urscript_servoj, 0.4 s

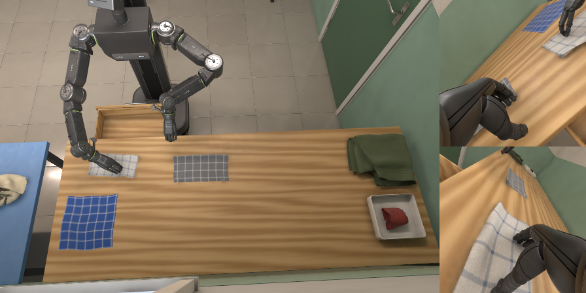R joints 70 16 -65 36 96 -62 -60, 672 -118 791, 1 1 -100, 39 92 2, 81, tips 12 -11 103, 18 89 104, 4 91 105, -10 90 102, -23 87 86. L joints 81 55 -89 113 50 -67 63, 545 195 871, 0 0 -100, -100 5 0, 44, tips 13 -11 104, 18 -68 105, 3 -67 105, -10 -68 102, -23 -69 92. Torso joints 640. Base. Camera 1181 428 2217, -38 2 -92, 5 100 0
servoj([1.2193, 0.2856, -1.1426, 0.6221, 1.6819, -1.0892, -1.0540]) # right
rq_move(0) # right
set_thumb([0.012, -0.011, 0.103]) # right
set_index([0.018, 0.089, 0.104]) # right
set_middle([0.004, 0.091, 0.105]) # right
set_ring([-0.010, 0.090, 0.102]) # right
set_little([-0.023, 0.087, 0.086]) # right
servoj([1.4164, 0.9530, -1.5460, 1.9684, 0.8775, -1.1732, 1.1074]) # left
rq_move(117) # left
set_thumb([0.013, -0.011, 0.104]) # left
set_index([0.018, -0.068, 0.105]) # left
set_middle([0.003, -0.067, 0.105]) # left
set_ring([-0.010, -0.068, 0.102]) # left
set_little([-0.023, -0.069, 0.092]) # left
set_torso([0.640])
set_base([0.000, 0.000, 0.0000])

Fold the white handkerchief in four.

servoj([1.1986, 0.3985, -1.2404, 0.8656, 1.6125, -0.9391, -0.7138]) # right
set_thumb([0.013, -0.011, 0.104]) # right
set_index([0.017, 0.089, 0.104]) # right
set_middle([0.003, 0.090, 0.105]) # right
set_little([-0.024, 0.088, 0.086]) # right
servoj([1.4163, 0.9524, -1.5460, 1.9675, 0.8773, -1.1731, 1.1072]) # left
rq_move(116) # left
set_base([0.000, 0.000, -0.0001])
